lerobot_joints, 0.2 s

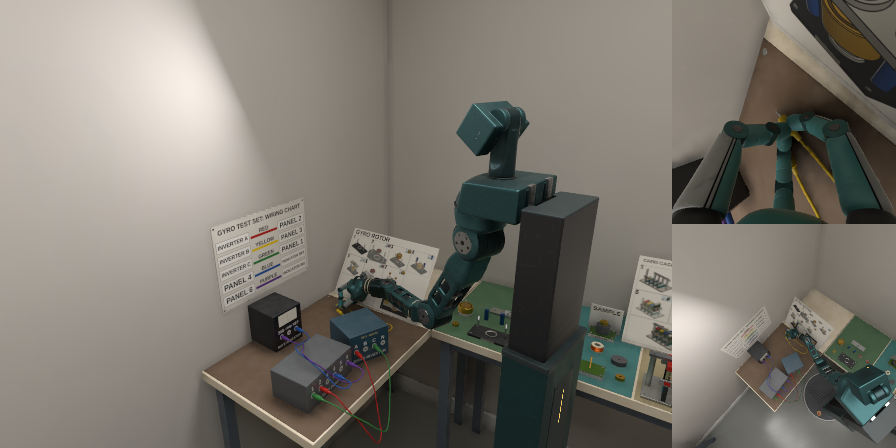R joints 15 22 68 -101 29 -70, 692 -38 18, 66 28 -69, -72 -4 -70, 0, tips 0 1 143, 10 6 150, -10 6 149. Torso joints 632. Base. Camera -456 961 867, 72 -62 -31, -67 -75 -4
{"j1.pos": 14.6, "j2.pos": 22.1, "j3.pos": 68.4, "j4.pos": -101.0, "j5.pos": 29.2, "j6.pos": -69.8, "grip.pos": 0, "thumb_x.pos": 0.0, "thumb_y.pos": 0.5, "thumb_z.pos": 142.6, "index_x.pos": 10.3, "index_y.pos": 5.9, "index_z.pos": 149.5, "middle_x.pos": -10.2, "middle_y.pos": 5.9, "middle_z.pos": 149.1, "t1.pos": 632.1, "forward.pos": 0.0, "left.pos": 0.0, "turn_left.pos": 0.0}

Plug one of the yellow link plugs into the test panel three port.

{"j1.pos": 14.5, "j2.pos": 22.2, "j3.pos": 68.1, "j4.pos": -100.7, "j5.pos": 29.1, "j6.pos": -70.4, "grip.pos": 16, "thumb_x.pos": 0.0, "thumb_y.pos": 9.8, "thumb_z.pos": 135.2, "index_x.pos": -22.7, "index_y.pos": -13.1, "index_z.pos": 119.6, "middle_x.pos": 21.7, "middle_y.pos": -12.1, "middle_z.pos": 120.2, "t1.pos": 632.0, "forward.pos": 0.2, "left.pos": 0.0, "turn_left.pos": 0.0}
